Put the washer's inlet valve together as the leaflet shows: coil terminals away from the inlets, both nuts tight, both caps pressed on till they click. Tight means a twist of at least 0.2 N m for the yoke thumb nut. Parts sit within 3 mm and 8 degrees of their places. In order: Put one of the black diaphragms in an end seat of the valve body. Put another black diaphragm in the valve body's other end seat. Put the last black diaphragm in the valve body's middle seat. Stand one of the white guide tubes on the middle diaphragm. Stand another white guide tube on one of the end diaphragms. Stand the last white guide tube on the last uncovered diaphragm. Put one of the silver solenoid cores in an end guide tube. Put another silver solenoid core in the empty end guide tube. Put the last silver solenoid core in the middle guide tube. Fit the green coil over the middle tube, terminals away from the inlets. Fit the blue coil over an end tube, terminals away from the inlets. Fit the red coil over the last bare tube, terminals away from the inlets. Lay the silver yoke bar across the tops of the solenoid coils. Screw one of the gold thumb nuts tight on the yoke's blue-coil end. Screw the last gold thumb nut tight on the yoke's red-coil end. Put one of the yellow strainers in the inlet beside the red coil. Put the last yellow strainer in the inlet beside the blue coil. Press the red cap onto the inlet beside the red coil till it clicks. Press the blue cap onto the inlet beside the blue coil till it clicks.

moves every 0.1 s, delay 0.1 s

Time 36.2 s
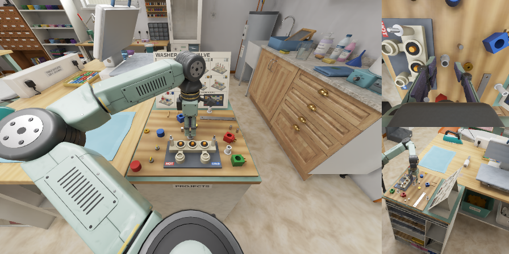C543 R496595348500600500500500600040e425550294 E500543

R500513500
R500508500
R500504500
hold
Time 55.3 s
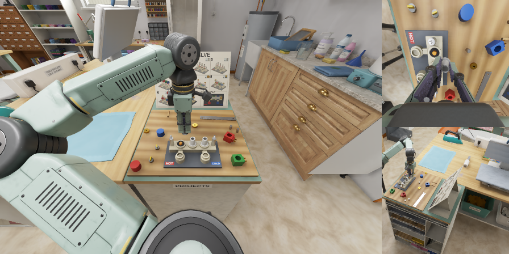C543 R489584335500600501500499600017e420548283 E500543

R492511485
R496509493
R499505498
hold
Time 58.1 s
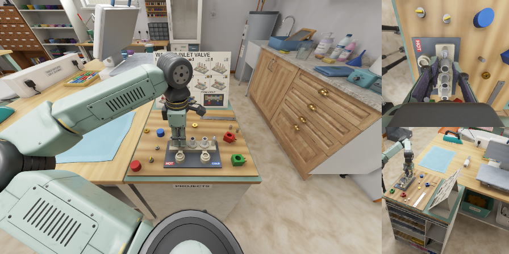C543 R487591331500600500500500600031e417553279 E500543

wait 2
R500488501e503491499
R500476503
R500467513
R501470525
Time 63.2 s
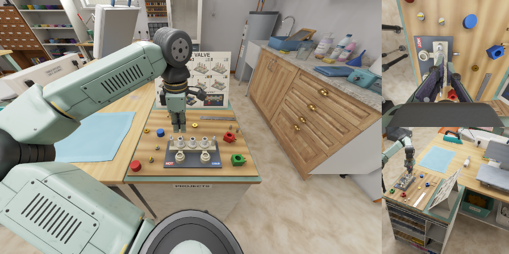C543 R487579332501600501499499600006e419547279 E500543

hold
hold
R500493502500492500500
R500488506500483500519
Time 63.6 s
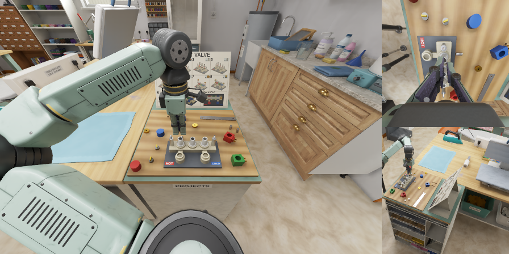C543 R487580332501600500498500600006e419547279 E500543

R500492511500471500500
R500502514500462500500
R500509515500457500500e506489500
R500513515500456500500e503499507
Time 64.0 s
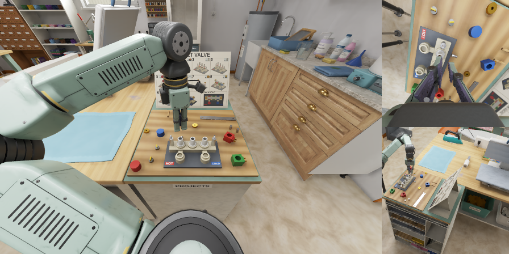C543 R487578337500600500453500589021e423539278 E500543

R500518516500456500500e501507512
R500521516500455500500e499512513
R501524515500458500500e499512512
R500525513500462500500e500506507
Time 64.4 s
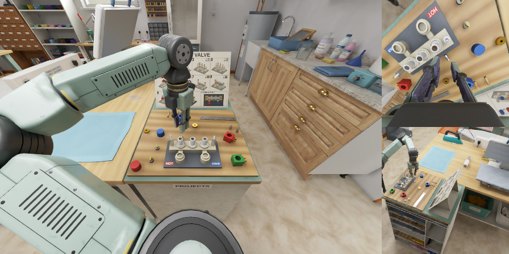C543 R487585344500600500410500543025e423543283 E500543

R500525510501470500500e498509506
R500523507501478500500e496516507
R500517504500488500500e496514506
R500510502500496500500
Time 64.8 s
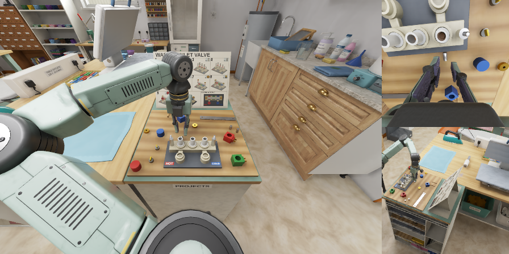C543 R487596347500600500400500504025e422548286 E500543

hold
hold
R500500500
hold
hold
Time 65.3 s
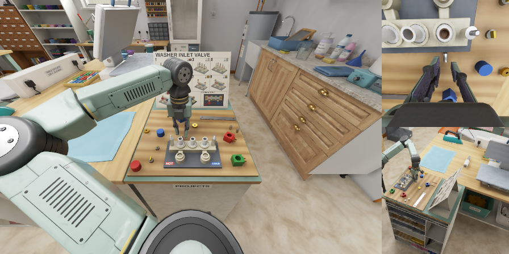C543 R487598348500600500400500503025e422548286 E500543

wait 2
R500503500
R499507500
R499509500
R500509500
R501508500
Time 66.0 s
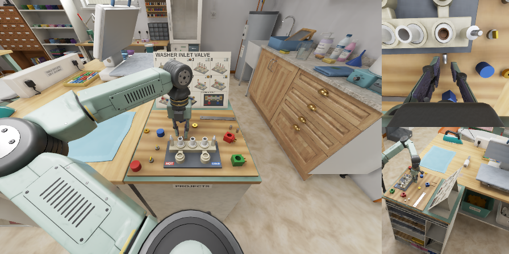C543 R487600348500600500400500503025e421550286 E500543

R500507500
R500505500
hold
R500501500
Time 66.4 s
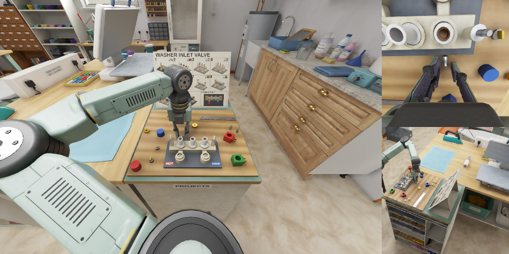C543 R487603348500600500400500503025e421551286 E500543

R500500500500500500475
hold
hold
hold
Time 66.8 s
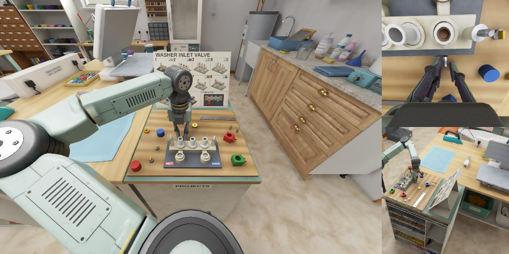C543 R487603348500600500400500503012e421551286 E500543

hold
hold
hold
hold
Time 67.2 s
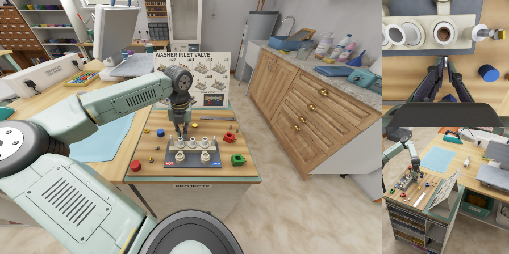C543 R487603348500600500400500503011e421551286 E500543

R500495500
R500488500
R500479500
R500472500
R500466500
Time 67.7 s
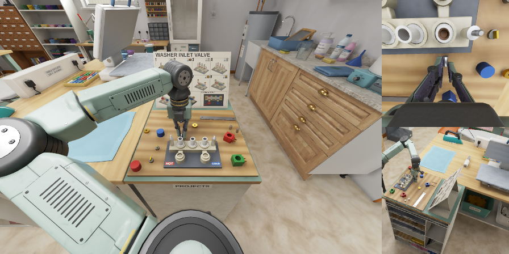C543 R487597348500600500400500503011e422547286 E500543

R500464500
R500465500
R500469500
R500476500
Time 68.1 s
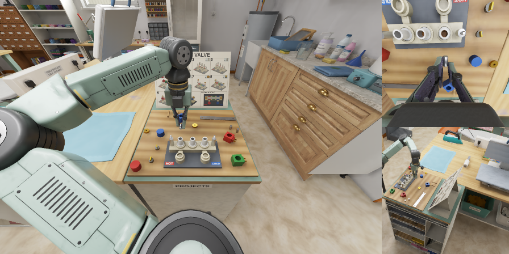C543 R487582348500600500400500503011e425541285 E500543

R499484500
R497492503500504500500
R493498507500511500500
R488500513500519500500
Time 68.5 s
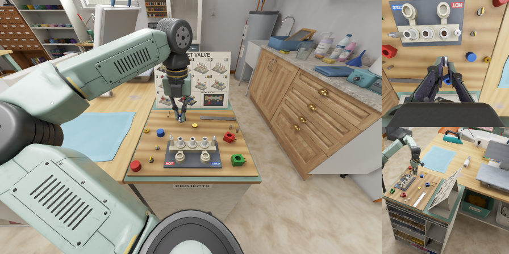C543 R486576348500600500400500507011e426540286 E500543

R482500517500527500500
R478500521500534501500
R475501524500539501500e499513510
R472501527501543500500e501507508
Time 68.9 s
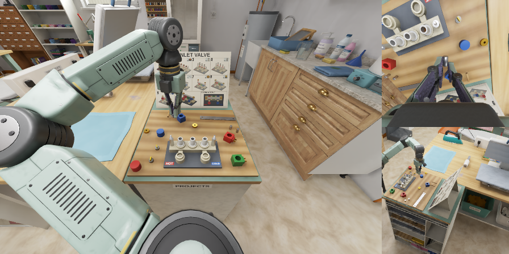C543 R477576357500600499416501554011e425547291 E500543

R471500529501545500500e503501505
R471500528501545501500e505499506
R473500526501542501500e504503508
R476500523501538501500e504505510
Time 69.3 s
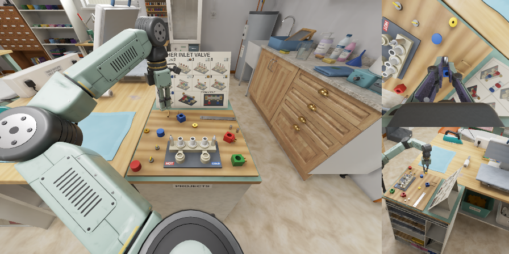C543 R466576368500600500458500591011e426548294 E500543

R479500520500532500500e506497507
R485500515501523501500e505493503
R490499510501516501500
hold
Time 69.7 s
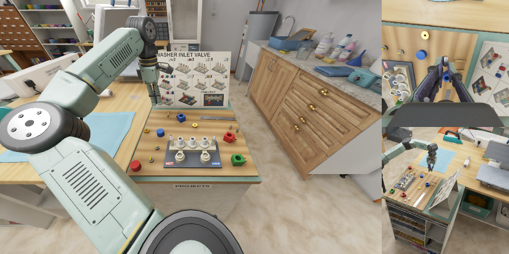C543 R458576376500600500500500600011e428547296 E500543

R499500501500502500500
R500500500
hold
R500500500500500499500
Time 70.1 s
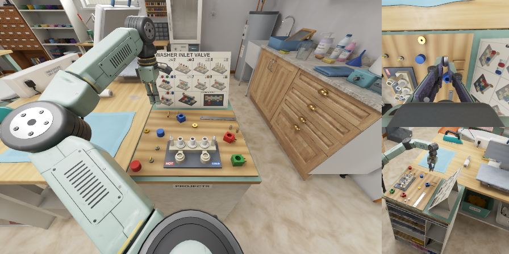C543 R457576376500600500502500600011e428547297 E500543

R499500500500500494500
R498500500500500487500
R496501500499500479500e490514494
R496501500499500475500e489514492
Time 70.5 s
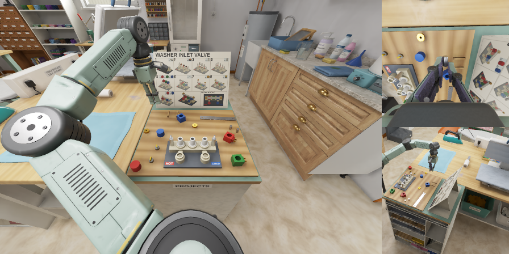C543 R457576376517599500502500600011e426551295 E500543

R496501500500500477500e490515495
R497500500500500483500
R499501501500500490500
hold
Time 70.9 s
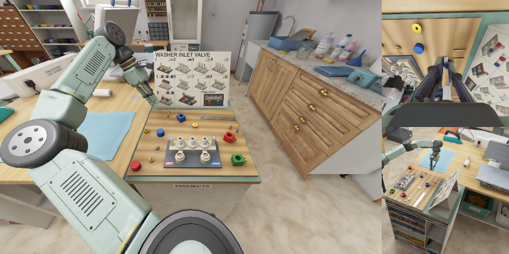C543 R455576376542591499502500600011e423557294 E500543

R500500500
R500499500500500500500
hold
R500500500500500499500
